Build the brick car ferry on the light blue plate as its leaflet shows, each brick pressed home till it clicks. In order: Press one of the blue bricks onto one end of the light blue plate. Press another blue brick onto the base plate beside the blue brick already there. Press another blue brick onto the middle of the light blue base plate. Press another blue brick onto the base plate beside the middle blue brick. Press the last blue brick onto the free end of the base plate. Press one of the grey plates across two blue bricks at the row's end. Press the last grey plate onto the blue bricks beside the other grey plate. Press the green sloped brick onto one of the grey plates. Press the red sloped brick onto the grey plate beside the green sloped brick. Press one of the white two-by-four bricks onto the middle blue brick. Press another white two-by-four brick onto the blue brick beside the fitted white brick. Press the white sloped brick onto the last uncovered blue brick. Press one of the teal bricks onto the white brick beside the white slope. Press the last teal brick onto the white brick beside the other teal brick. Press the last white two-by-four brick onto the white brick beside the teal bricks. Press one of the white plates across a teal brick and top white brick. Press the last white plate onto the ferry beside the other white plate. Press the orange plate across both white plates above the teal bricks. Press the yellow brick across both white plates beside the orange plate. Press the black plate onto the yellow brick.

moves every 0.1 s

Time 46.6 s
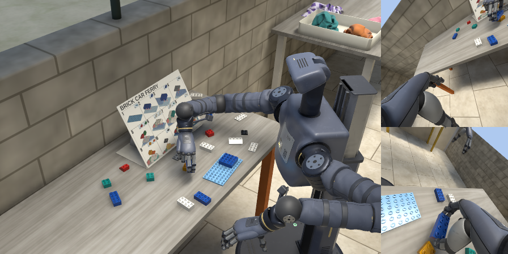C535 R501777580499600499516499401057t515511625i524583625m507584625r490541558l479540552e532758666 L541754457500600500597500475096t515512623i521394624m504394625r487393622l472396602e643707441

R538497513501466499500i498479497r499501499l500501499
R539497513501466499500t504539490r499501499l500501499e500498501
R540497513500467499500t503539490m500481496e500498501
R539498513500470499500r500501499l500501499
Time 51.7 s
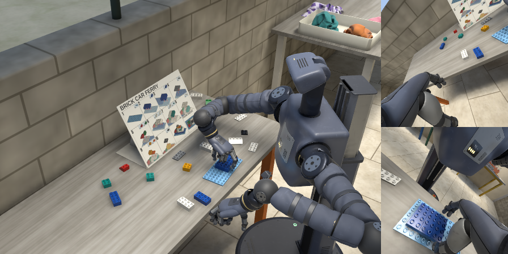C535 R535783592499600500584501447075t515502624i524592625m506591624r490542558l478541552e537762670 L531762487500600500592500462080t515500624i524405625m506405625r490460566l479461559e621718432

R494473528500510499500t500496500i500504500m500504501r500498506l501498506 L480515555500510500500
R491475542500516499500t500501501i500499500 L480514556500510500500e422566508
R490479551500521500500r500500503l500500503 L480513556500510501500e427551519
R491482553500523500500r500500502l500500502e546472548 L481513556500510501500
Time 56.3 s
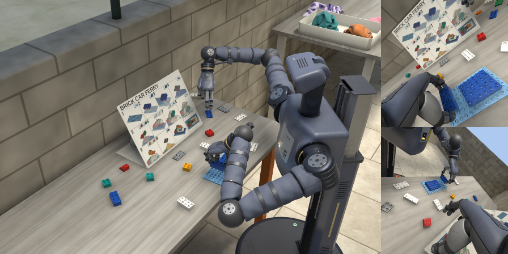C535 R521754666500600500492500400077t515501625i524593625m506593625r490540566l479539560e595718706 L529777581500600500585500447057t515488624i523416625m506416625r490459557l479459552e534759496

L504512507r499499499l500499499e496489501
L501508500e499494496
L500503499e500498497
Lt503461490i498521497r500499499
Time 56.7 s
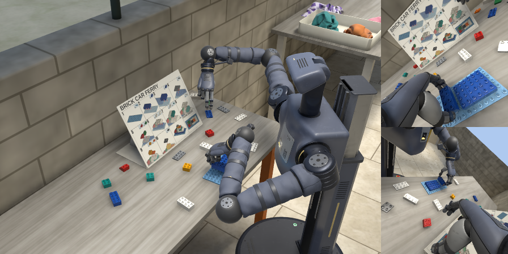C535 R521754666500600500492500400077t515501625i524593625m506593625r490540566l479539560e595718706 L530781584500600500586500449057t515488624i524416625m506416625r490458556l478458551e532756496

hold
hold
L500505500
L499510501
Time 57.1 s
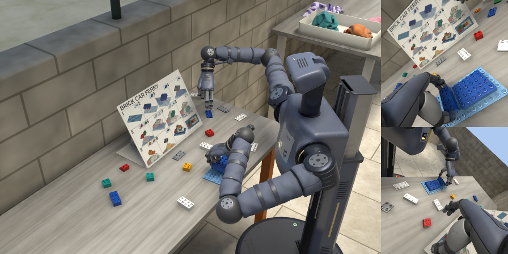C535 R521754666500600500492500400077t515501625i524593625m506593625r490540566l479539560e595718706 L530782584500600500586500448057t515488625i524416625m506416625r490457556l478458551e533757495

L499511500
L500510500
L501508501
L501505501
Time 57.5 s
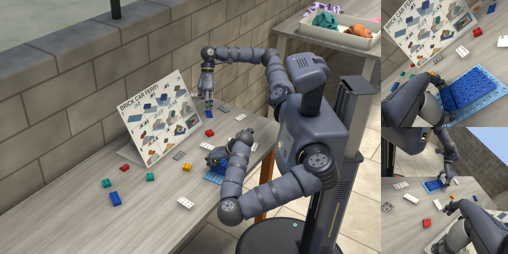C535 R521754666500600500492500400077t515501625i524593625m506593625r490540566l479539560e595718706 L530786584500600500586500448057t515488625i524416625m506416625r490457556l478458551e534759495

L501504501
L500504500
L500503500
Lt504460489i498522497
hold
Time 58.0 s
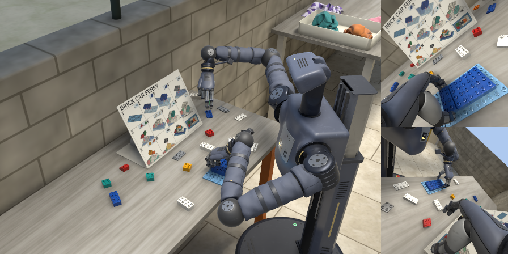C535 R521754666500600500492500400077t515501625i524593625m506593625r490540566l479539560e595718706 L530787584500600500586500448057t515488624i524416625m506416625r490457556l478458551e534760495

hold
L501501500500499500500t504458488i498523497m499522495
L502500500
hold
L501503500
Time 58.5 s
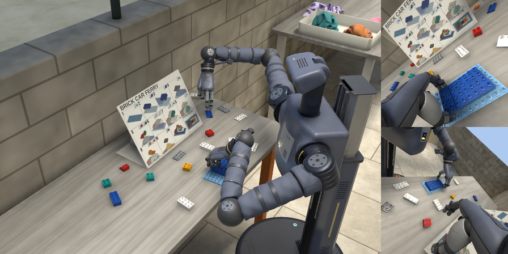C535 R521754666500600500492500400077t515501625i524593625m506593625r490540566l479539560e595718706 L531787584500600500586500449057t515488624i523416626m506416625r490457556l478458551e534760495

L500507500
L500511500
L500515499
L500518499
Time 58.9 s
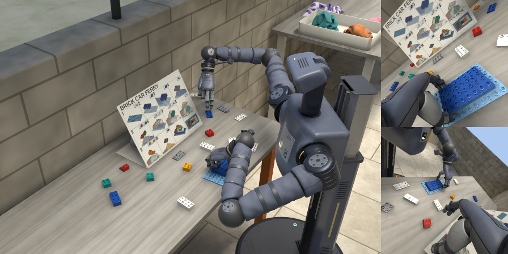C535 R522754666500600500492500400077t515501625i524593625m506593625r490540566l479539560e595718706 L531788585499600501586501449057t515489624i523417626m506417625r490457556l478458551e535761495

L500516499t504456487
L500516499t504455486i499523496m500523494
hold
hold
L501508499499500499500t502475496i499511499m500511498
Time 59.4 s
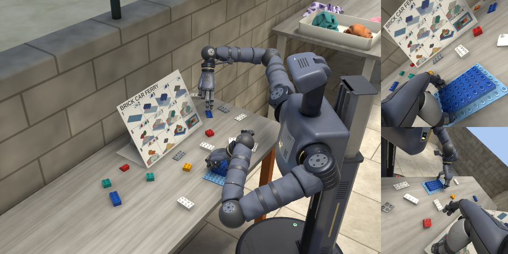C535 R522754666500600500492500400077t515501625i524593625m506593625r490540566l479539560e595718706 L530789585499600501586502449057t514490624i524418625m506418624r490457556l478458551e535761495

L500501500500500500500t500499500i500499500m500500501
L500500500t500501500i500498500m500499500
L500499500t500502500i500497500m500497500
L500489499t500502500i500496500m500496500e496491500
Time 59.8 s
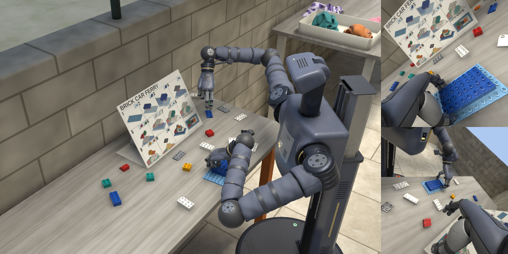C535 R521754666500600500492500400077t515501625i524593625m506593625r490540566l479539560e595718706 L530788585499600501586502449062t514492624i524415625m506415625r490457556l478458551e535761495

L498478495t500508500i500493500m500492500r500501502l500501501
L491476480t501509500i500491500m500491500r500503503l500501503
L484480462t501506500i500496500m500495500r500502506l500501503
L479487448t500501500i500499500m500499500r500501504l501502506
